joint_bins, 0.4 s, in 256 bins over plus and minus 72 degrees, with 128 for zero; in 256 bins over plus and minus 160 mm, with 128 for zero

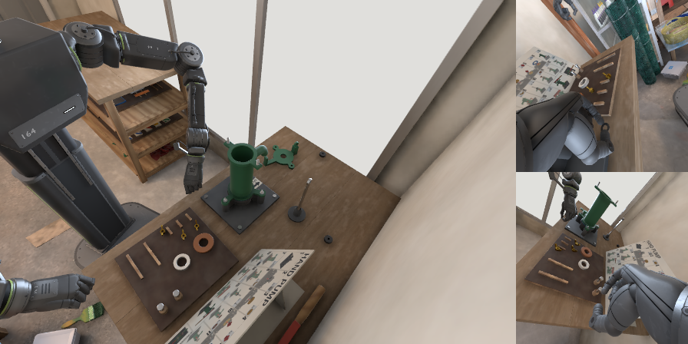R joints 103 79 -124 116 97 -35 -22, 442 -281 204, 0 0 -100, 64 77 0, 10, tips 14 23 91, 14 55 92, 6 37 62, -8 34 56, -18 33 50. L joints 63 56 -103 105 79 -26 -24, 417 157 57, 0 0 -100, -35 94 0, 4, tips 14 -26 90, 15 -49 91, 5 -38 54, -8 -35 48, -18 -35 44. Torso joints 801. Base. Camera 828 -252 839, -22 60 -77, 90 43 7

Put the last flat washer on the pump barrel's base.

128 128 128 128 128 128 128 32 128 128 128 128 128 128 128 128 128 128 128 128 128 128 128 125 143 135 132 114 129 156 0 128 128 128 128 128 128 128 128 128 128 128 128 128 128 128 128 128 128 128
